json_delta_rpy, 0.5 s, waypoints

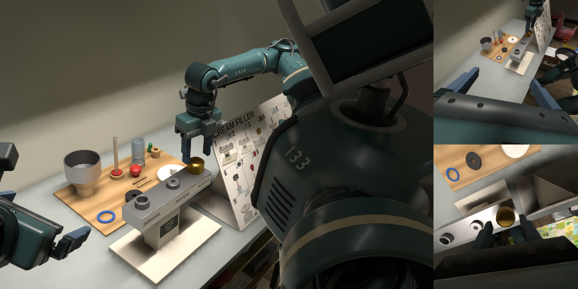R 297 -309 234, -1 -2 -100, -66 -75 2, 57. L 457 120 375, 1 -83 -56, -96 15 -24, 110. Base. Camera 209 496 761, 4 -85 -52, -99 -11 10

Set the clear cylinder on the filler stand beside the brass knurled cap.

{"right": {"position": {"x": 32.6, "y": -31.1, "z": 68.6}, "rotation": {"roll": -2.2, "pitch": -6.1, "yaw": 2.9}, "grip": 0.57}, "left": {"position": {"x": 0.2, "y": 0.0, "z": -0.1}}, "base": {"forward": -0.2, "left": 0.0, "turn_left": 0.0}}
